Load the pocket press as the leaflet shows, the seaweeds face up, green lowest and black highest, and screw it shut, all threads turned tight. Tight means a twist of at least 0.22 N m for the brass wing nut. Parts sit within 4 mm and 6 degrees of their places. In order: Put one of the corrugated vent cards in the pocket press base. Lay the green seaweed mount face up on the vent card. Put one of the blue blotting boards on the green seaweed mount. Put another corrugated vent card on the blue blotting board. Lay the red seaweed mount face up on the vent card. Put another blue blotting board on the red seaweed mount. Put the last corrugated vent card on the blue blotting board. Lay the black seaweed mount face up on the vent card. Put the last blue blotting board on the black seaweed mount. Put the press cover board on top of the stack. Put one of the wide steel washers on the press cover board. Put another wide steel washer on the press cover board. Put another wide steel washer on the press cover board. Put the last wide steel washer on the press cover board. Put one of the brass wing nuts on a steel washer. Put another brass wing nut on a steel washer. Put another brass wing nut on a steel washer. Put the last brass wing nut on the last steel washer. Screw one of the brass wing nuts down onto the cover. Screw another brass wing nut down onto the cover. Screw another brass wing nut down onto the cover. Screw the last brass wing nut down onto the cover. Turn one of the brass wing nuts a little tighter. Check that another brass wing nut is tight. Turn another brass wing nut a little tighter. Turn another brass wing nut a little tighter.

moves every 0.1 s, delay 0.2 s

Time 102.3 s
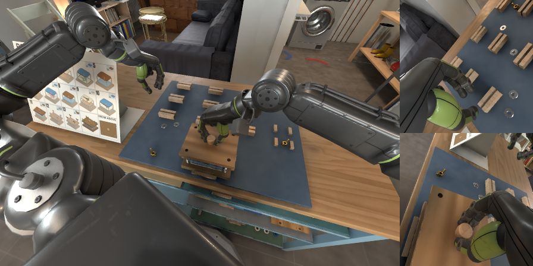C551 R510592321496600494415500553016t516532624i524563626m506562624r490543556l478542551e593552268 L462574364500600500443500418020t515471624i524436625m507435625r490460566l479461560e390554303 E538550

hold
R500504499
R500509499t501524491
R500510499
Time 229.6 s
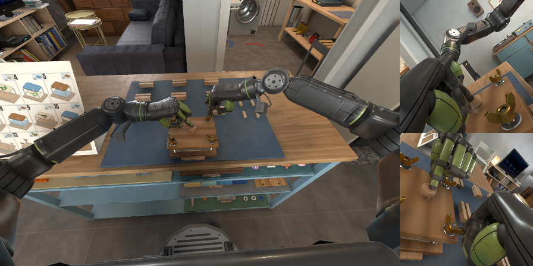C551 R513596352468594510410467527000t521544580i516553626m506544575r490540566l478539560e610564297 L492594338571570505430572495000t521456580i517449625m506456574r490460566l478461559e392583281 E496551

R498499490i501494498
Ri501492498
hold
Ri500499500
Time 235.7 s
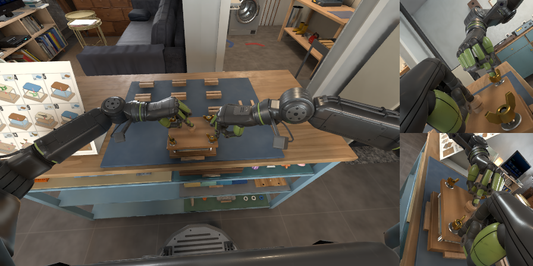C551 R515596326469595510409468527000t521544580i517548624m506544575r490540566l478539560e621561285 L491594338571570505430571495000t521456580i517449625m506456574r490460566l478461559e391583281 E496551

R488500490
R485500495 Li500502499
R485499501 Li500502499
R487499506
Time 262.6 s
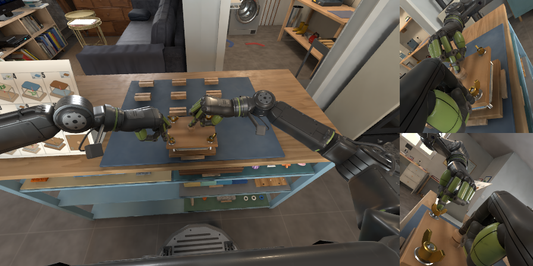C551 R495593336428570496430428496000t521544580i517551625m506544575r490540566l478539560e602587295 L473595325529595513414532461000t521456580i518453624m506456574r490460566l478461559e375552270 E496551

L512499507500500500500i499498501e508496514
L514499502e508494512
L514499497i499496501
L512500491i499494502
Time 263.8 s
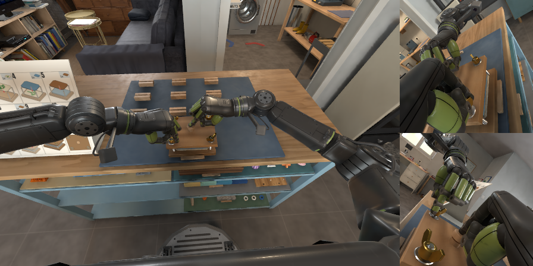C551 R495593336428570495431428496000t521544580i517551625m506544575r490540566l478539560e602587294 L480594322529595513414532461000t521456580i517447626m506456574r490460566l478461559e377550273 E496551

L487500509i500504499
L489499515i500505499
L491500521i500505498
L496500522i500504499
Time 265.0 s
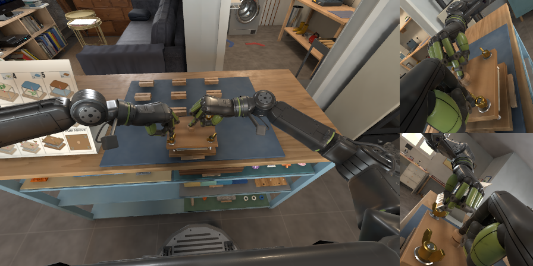C551 R495593336428570495431428496000t521544580i517551625m506544575r490540566l478539560e602587294 L480595329529595513414532461000t521456580i518457623m506456574r490460566l478461559e380549277 E496551

L501500484i499496501
L496500485i499495501
L491500486i498495501
L487500491
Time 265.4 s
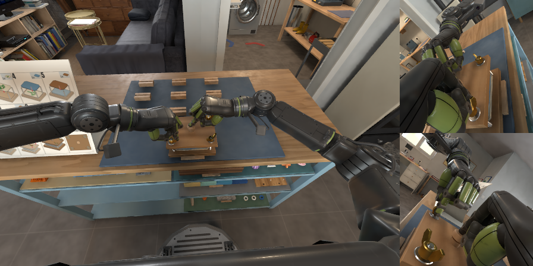C551 R495593336428570495431428496000t521544580i517551625m506544575r490540566l478539560e602587294 L481595324529595514414532461000t521456580i517453624m506456574r490460566l478461559e379549276 E496551

L485500498i499498500
L486500504
Ri501495498 L488500509i499500500
L490500515i500501500
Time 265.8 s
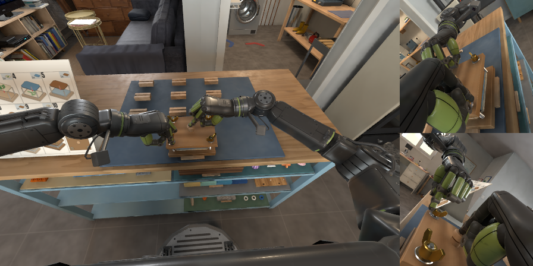C551 R495593336428570496431428496000t521544580i517551625m506544575r490540566l478539560e602587295 L477595321529595513414532461000t521456580i517449625m506456574r490460566l478461559e376550271 E496551

Ri501494498 L495500517
L500499518i499499500e506497508
L505499516
L510499511i499497501
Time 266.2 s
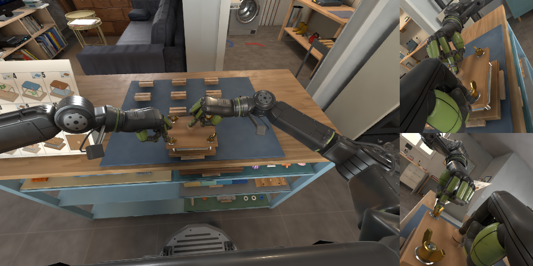C551 R495593336428570496430428496000t521544580i517551625m506544575r490540566l478539560e602587295 L473595326529595513413532461000t521456580i517453624m506456574r490460566l478461559e376550271 E496551

L514500506
L515500500i499495502
L513499494
L511499490i499496501
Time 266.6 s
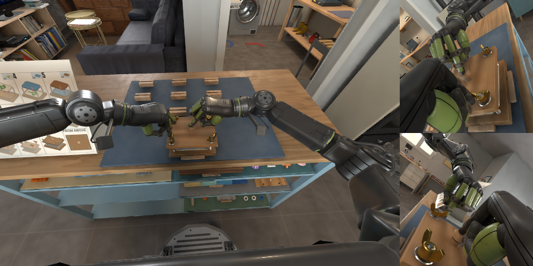C551 R495593336428570496430428496000t521544580i517551625m506544575r490540566l478539560e602587294 L477595330529595513413532461000t521456580i518454624m506456574r490460566l478461559e379550275 E496551

L508499488
L504500486
L500500484i499497501
L495500485i499497501
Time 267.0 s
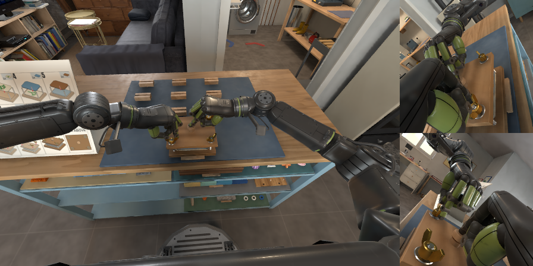C551 R495593336428570495430428496000t521544580i517551625m506544575r490540566l478539560e602587294 L481595327529595513414532461000t521456580i517452625m506456574r490460566l478461559e380549277 E496551

L490500488
L487500493i500501500
Ri501494497 L486499500i500502499
L487499506i501506498
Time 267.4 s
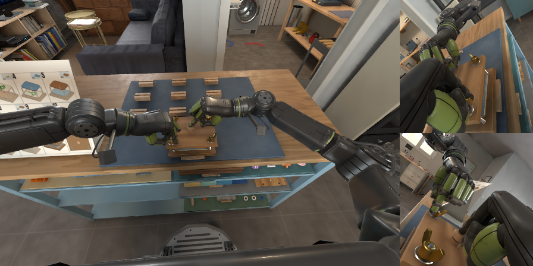C551 R495593336428570495431428496000t521544580i517551625m506544575r490540566l478539560e602587294 L479595321529595513414532461000t521456580i516446626m506456574r490460566l478461559e377549273 E496551

L489499511i501507498
L490500514i500507498e500498499
L493500515i500505499
R499509500 L498500509i500503499
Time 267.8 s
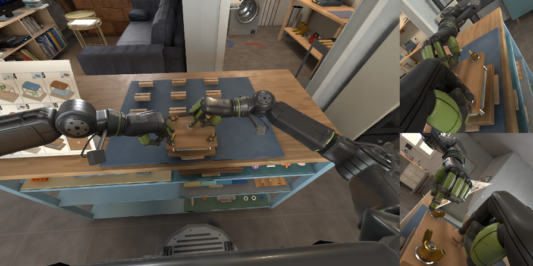C551 R495593336428570496431428496000t521544580i517551625m506544575r490540566l478539560e601587295 L475595322530595512413532462000t521456580i517449625m506456574r490460566l478461559e375550270 E496551

Li499499500
Li499499500
hold
R500508499 Li499496501
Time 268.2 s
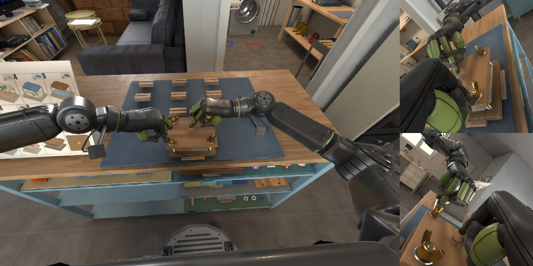C551 R495594336428570496431428496000t521544580i517551625m506544575r490540566l478539560e602587294 L474596325529595513413532462000t521456580i518456623m506456574r490460566l478461559e376550270 E496551

L500500502i499495502
L501500505i499494502
L501500506i499497501
L502500506i499496501
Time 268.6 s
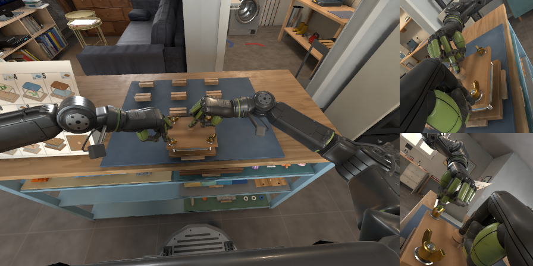C551 R495594336428570496430428496000t521544580i517551625m506544575r490540566l478539560e602587294 L474596326529595513414532461000t521456580i518454624m506456574r490460566l478461559e376550271 E496551

L503499506
L503499506
L504499505
L505500504i498492502
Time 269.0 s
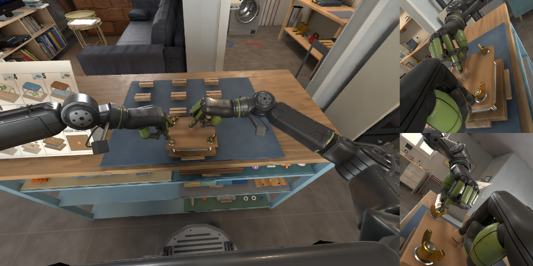C551 R495594336428570496430428496000t521544580i517551625m506544575r490540566l478539560e602587294 L474596328529595513413532461000t521456580i518456623m506456574r490460566l478461559e377550272 E496551

L506500504
L507499502i498494502
L507499501i498493502
Ri501495498 L507499499
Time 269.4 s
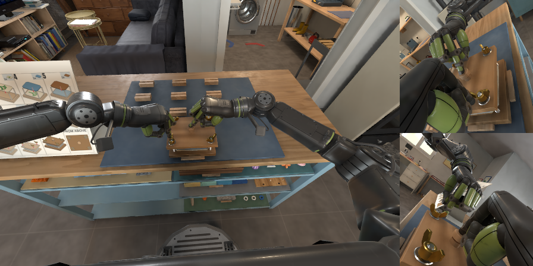C551 R495594336428570496430428496000t521544580i517551625m506544575r490540566l478539560e602587294 L476596329529595513413532462000t521456580i518455624m506456574r490460566l478461559e378550274 E496551

Ri501495498 L506500498i498493502
Ri501495498 L506500497
L506500496
L506500495
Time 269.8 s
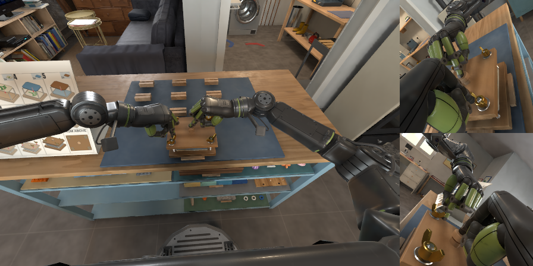C551 R495594336428570496430428496000t521544580i517551625m506544575r490540566l478539560e602587294 L478596329529595513414532461000t521456580i517451625m506456574r490460566l478461559e379550276 E496551

L505500495
L504499494
L503499494
L502500494e501495500
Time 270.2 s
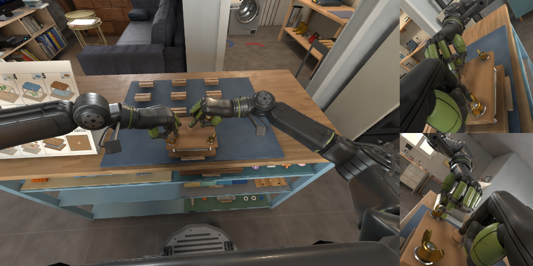C551 R495594336428570496430428496000t521544580i517551625m506544575r490540566l478539560e602587294 L480596327529595513414532461000t521456580i516447626m506456574r490460566l478461559e380549277 E496551

L502500494i500501500e501496500
L502499493i500504499
L500499493i500505499
L499499494i501505498
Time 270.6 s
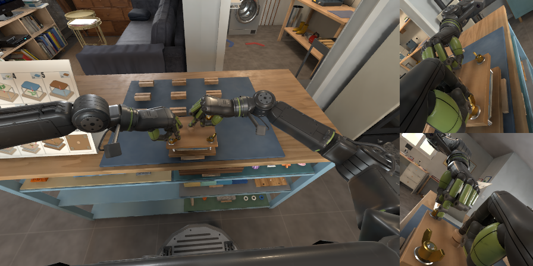C551 R495593336428570495431428496000t521544580i517551625m506544575r490540566l478539560e602586294 L481595325529595513414532461000t521456580i516446626m506456574r490460566l478461559e380547277 E496551

L498500494i500503499
L497500494i500504499
L496499495i500505499
L496499496i501507498
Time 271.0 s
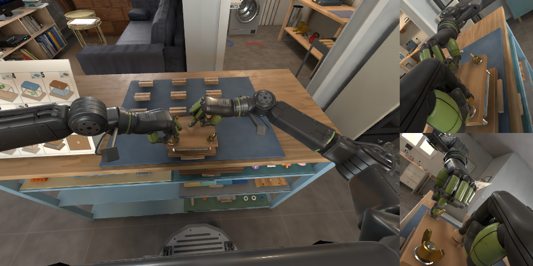C551 R495593336428570495431428496000t521544580i517551625m506544575r490540566l478539560e602587294 L481595323529595513414532461000t521456580i517448626m506456574r490460566l478461559e379547275 E496551

L495500497i501505498
L494500497i501505498
L493499498i501505498
L493499500i500502499
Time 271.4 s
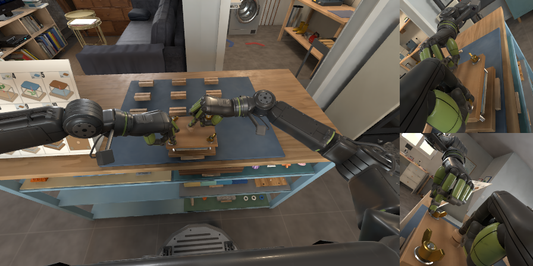C551 R495593336428570496431428496000t521544580i517551625m506544575r490540566l478539560e602587294 L479595321529595513414532461000t521456580i517451625m506456574r490460566l478461559e377548273 E496551

L494499502i500503499
L494499503
L494499504i500501500
L495500505
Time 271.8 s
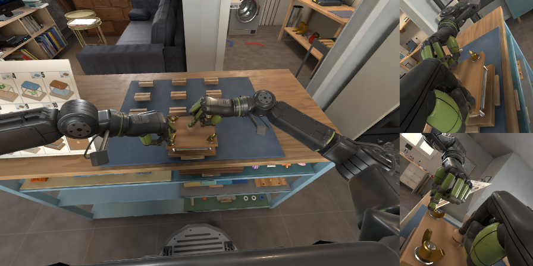C551 R495593336428570496431428496000t521544580i517551625m506544575r490540566l478539560e602587295 L476595321529595513413532462000t521456580i518455624m506456574r490460566l478461559e376548271 E496551

L495500505i499500500
L496499506
L496499507i500499500
L497500507
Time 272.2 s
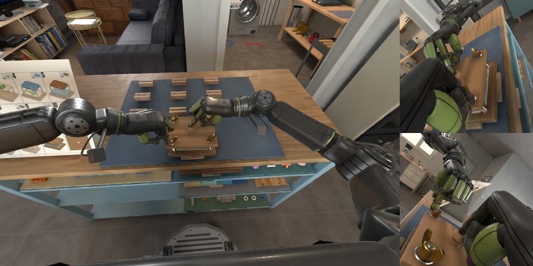C551 R495593336428570496431428496000t521544580i517551625m506544575r490540566l478539560e602587295 L475595323529595513413532462000t521456580i518454624m506456574r490460566l478461559e375549270 E496551

L498500508
L499499508
L500499508i499498501
L502499507
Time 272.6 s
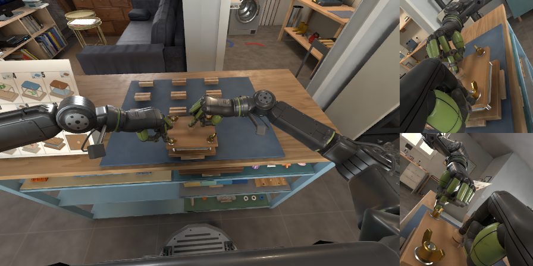C551 R495593336428570496430428496000t521544580i517551625m506544575r490540566l478539560e602587295 L474595325529595513413532462000t521457580i518456623m506456574r490460566l478461559e376549270 E496551

L503500506i499497501
Ri500495498 L503500506i499496501
L504500505i499495501
L505499505i498493502
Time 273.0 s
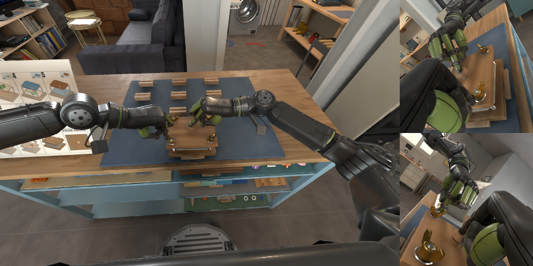C551 R495593336428570496430428496000t521544580i517551625m506544575r490540566l478539560e602587295 L474595328529595513413532461000t521456580i518456623m506456574r490460566l478461559e377549272 E496551

L506499504i498491503
L507499503i498491503
L507499501i498494502
L507500500i498493502e503495505
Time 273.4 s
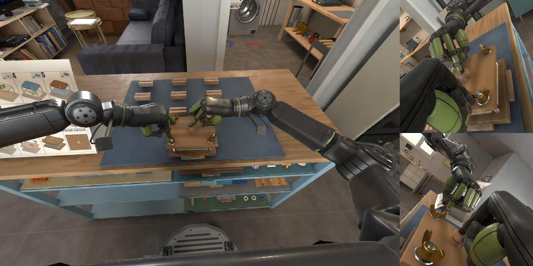C551 R495593336428570496430428496000t521544580i517551625m506544575r490540566l478539560e602587295 L476595329529595513413532462000t521456580i518454624m506456574r490460566l478461559e378549274 E496551

L507500498
L507499497
L506500496i499496501
L506500495
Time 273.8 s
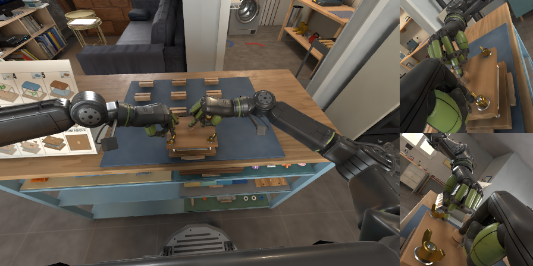C551 R495593336428570496430428496000t521544580i517551625m506544575r490540566l478539560e602587294 L478596329529595513414532461000t521456580i517450625m506456574r490460566l478461559e379548276 E496551

L506500494i499498500
L505499494i499499500
L504499493
L503500492i499497501
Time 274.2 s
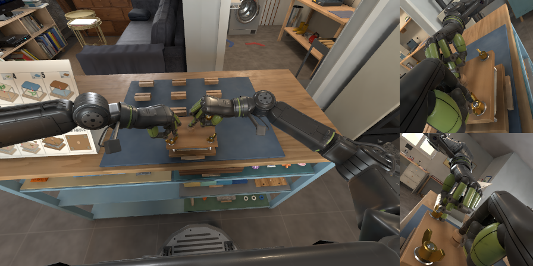C551 R495593336428570495430428496000t521544580i517551625m506544575r490540566l478539560e602587294 L480596328529595514414532461000t521456580i517451625m506456574r490460566l478461559e380548277 E496551

L503500492i499497501
L502500492i499498500
L501500492i500501499
L500500492i499500500
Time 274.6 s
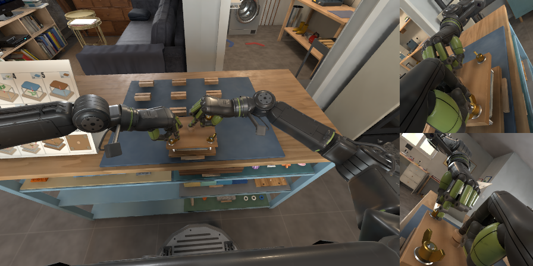C551 R495593336428570495430428496000t521544580i517551625m506544575r490540566l478539560e602587294 L481596325529595514414532461000t521456580i516448626m506456574r490460566l478461559e380547277 E496551

L499500492i500502499
L498500492i500503499
L497500493
L496500494i500505499
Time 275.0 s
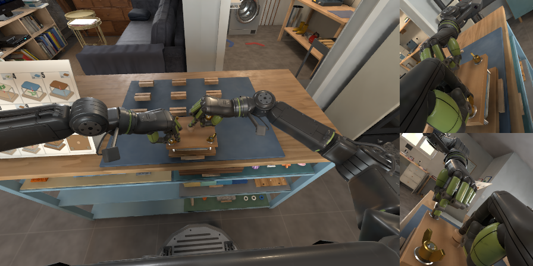C551 R495593336428570495431428496000t521544580i517551625m506544575r490540566l478539560e602587294 L481596323529595514414532461000t521456580i516446626m506456574r490460566l478461559e379547276 E496551

L494500495i501506498
Ri501494497 L494500495i501507498
L493500497
L493500499i501508498
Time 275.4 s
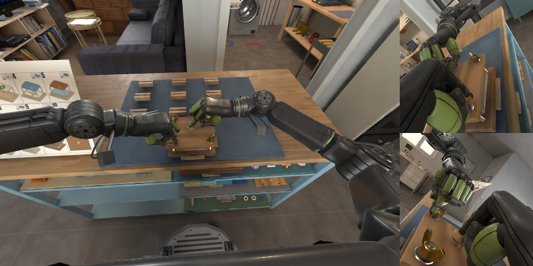C551 R495593336428570495431428496000t521544580i517551625m506544575r490540566l478539560e602587294 L479596322530595514414533462000t521456580i516446626m506456574r490460566l478461559e377548273 E496551

L493500500
L493500502i501509497
L500500500500500500500i501510497
Li501510497
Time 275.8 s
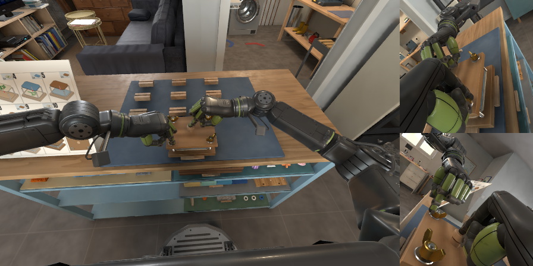C551 R495593336428570496431428496000t521544580i517551625m506544575r490540566l478539560e602587295 L477596321530595513413532462000t521456580i516447626m506456574r490460566l478461559e376548271 E496551

Li501509497
Li502510496
hold
L498500499
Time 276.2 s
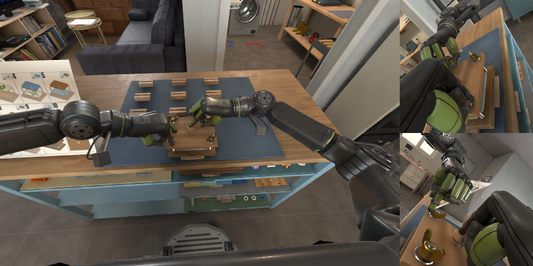C551 R495593336428570495431428496000t521544580i517551625m506544575r490540566l478539560e602587294 L478596321530594513414533462000t521456580i517451625m506456574r490460566l478461559e376548271 E496551

hold
hold
L501500500i500504498
L504500501499499501500
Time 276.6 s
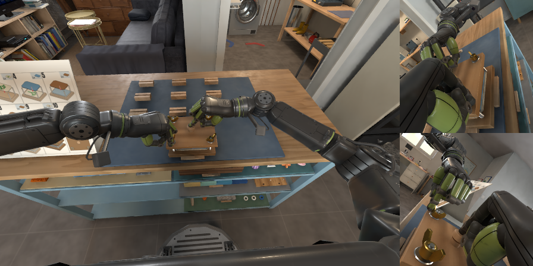C551 R495593336428570495431428496000t521544580i517551625m506544575r490540566l478539560e602587294 L478596321530594513414533462000t521456580i518455623m506456574r490460566l478461559e376548271 E496551

L505496502i500503499
R500508500 L505491502i500501500
L502485502500500501500i499496502
L498482502499500502500
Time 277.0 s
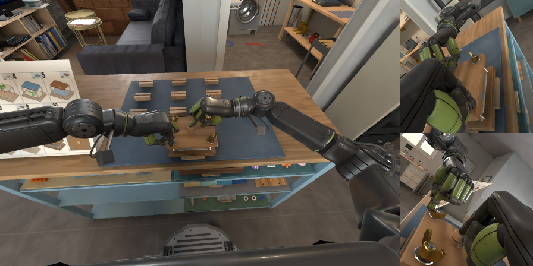C551 R495593336428570495430428496000t521544580i517551625m506544575r490540566l478539560e602587294 L479594322529595513414532461000t521456580i518458623m506456574r490460566l478461559e378547274 E496551

L491484502497500506500i500497501
L484489503495500511500i500497501
L480492504494500514500
L479493504494501515500i499498501
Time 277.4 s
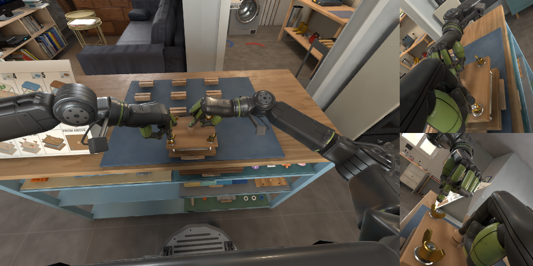C551 R495593336428570495430428496000t521544580i517551625m506544575r490540566l478539560e602587295 L477588322523597510412525460000t521456580i518454624m506456574r490460566l478461559e378544274 E496551

L482494504494501513500
L486495503495500511500
L491497502497500507500
hold
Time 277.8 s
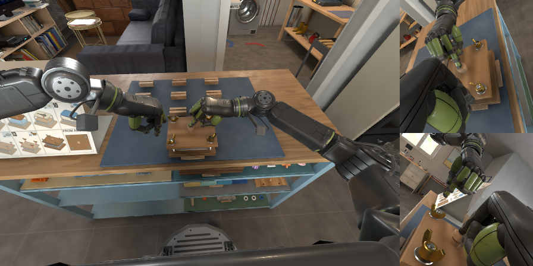C551 R495593336428570495430428496000t521544580i517551625m506544575r490540566l478539560e602587294 L467586323502600500409502459000t521456580i517452624m506456574r490460566l478461559e380539275 E496551

hold
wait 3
L500500501
Le501496500
hold
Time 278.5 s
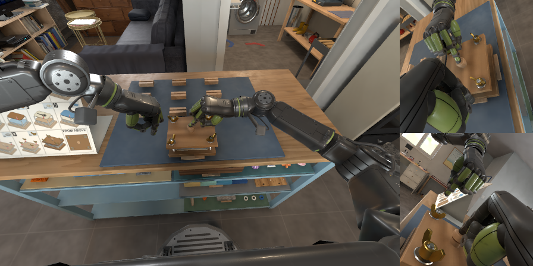C551 R495593336428570495430428496000t521544580i517551625m506544575r490540566l478539560e602587294 L466585324500600499409499459000t521456580i517452624m506456574r490460566l478461559e380538276 E496551

hold
hold
Lt500500503i500496501
Lt499503520i498481504
Lt496521539i497460503
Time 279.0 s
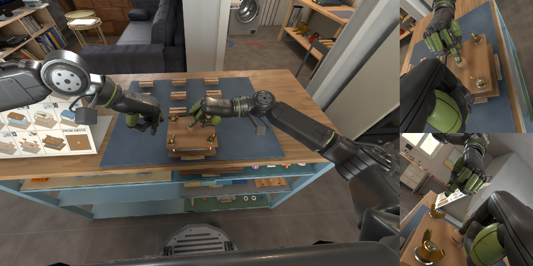C551 R495593336428570495430428496000t521544580i517551625m506544575r490540566l478539560e602587294 L466586324500600499409499459000t521456580i517452624m506456574r490460566l478461559e380537276 E496551

Lt495545539i498452499
Lt496549523i500461495l501500500
Lt498534506
Lt499518499
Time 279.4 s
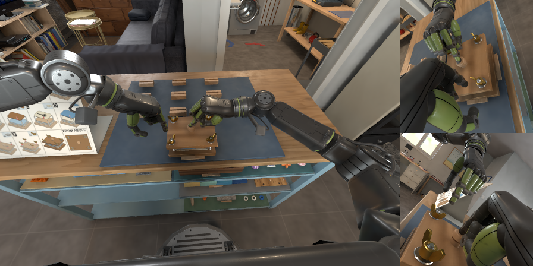C551 R495593336428570495430428496000t521544580i517551625m506544575r490540566l478539560e602587294 L466586324500600499409499459038t517485623i514408627m506456574r490460566l478461559e380537276 E496551

Lt499508498
hold
hold
L502499500500494500500t500487502i500515502
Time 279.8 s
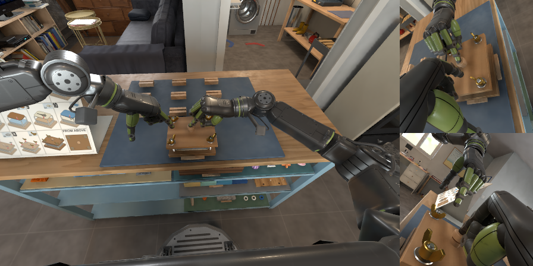C551 R495593336428570495430428496000t521544580i517551625m506544575r490540566l478539560e602587294 L466586324500600499409499459071t515511623i515395623m506456574r490460566l479461559e380537276 E496551

L503499500500487500500t500482502i500519502
L505499500501480500500t500483501i500516501
L506499500501474500500t500488500i500512500
L508500500500468500500t500488500i500512500
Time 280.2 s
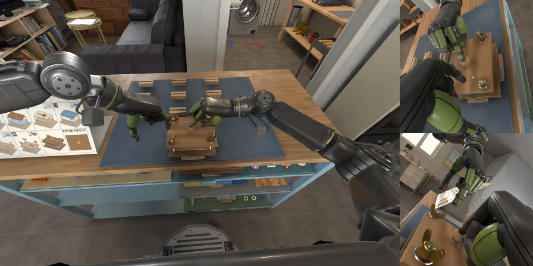C551 R495593336428570495430428496000t521544580i517551625m506544575r490540566l478539560e602587294 L467586324500600500417500444047t515496625i515412625m506456574r490460566l479461559e380535275 E496551

Ri501495498 L509500500500463500500t500486500i500512500
L509501501501459500500t500488500i500512500
L510501502501456500500t500491500i500512500
L511502502501455500500t500491500i500511500
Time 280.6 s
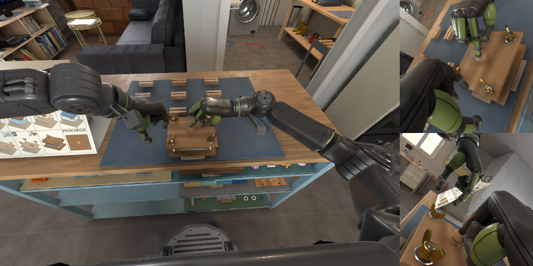C551 R495593336428570495430428496000t521544580i517551625m506544575r490540566l478539560e602587295 L470586324500600500449500414028t515483625i515424625m506456574r490460566l479461559e383531279 E496551

L511504501501455501500t500491500i500505500
L510505501500456501500t500500499i500502500
L509506501500458501500t501495498i501507498m500500499r500500498l500499499e551491529
L507505501500464501500t500499500i500502500m500501500r500500499l500499500e544495522
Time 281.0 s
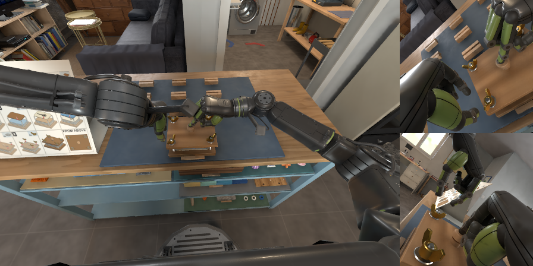C551 R495593336428570495430428496000t521544580i517551625m506544575r490540566l478539560e602587294 L474587324500600502512502401012t515472625i515435626m506456574r490460566l479461559e399525293 E496551

L506504501500470501500t500494500i500504499m500500499l500500499e537494515
L504504500500478500500t500492498i500506498m500500497r500500497l500500498e527493508
Ri500494497 L503503500500485500500t500499500i500499500m500500501r500500501l500500501e519491503
L501500500500492500500t500501500i500499500r500500501l501500501
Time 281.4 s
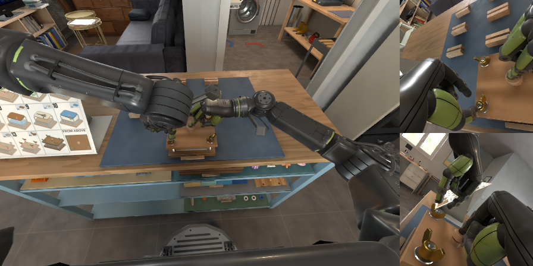C551 R495594336428570495431428496000t521544580i517551625m506544575r490540566l478539560e601587294 L477589325499600501558502419007t515469624i516439625m506456573r490460565l478461559e418523302 E496551

Lt500498500i500502500m499500500r500499500l501500500
Lt501492498i501509498m500500497r500500497l501500497
Ri501494497 Lr500500497
Lt499505502i499493502m500500502r500500502l500500502
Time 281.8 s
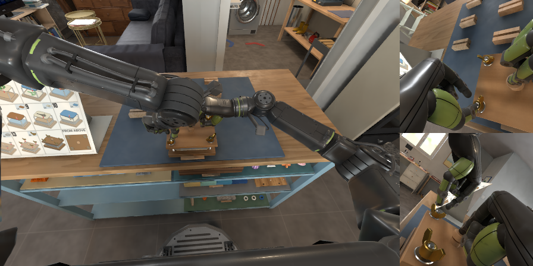C551 R495593336428570495431428496000t521544580i517551625m506544575r490540566l478539560e602587294 L478590325498600501566502425002t515466623i516442624m506456573r490459565l479461559e423520303 E496551

Lm500500502r500500502l500500502
Lt499507502m500500502r500500502
L499500499m500500501r500500501l500500501
Li500499500
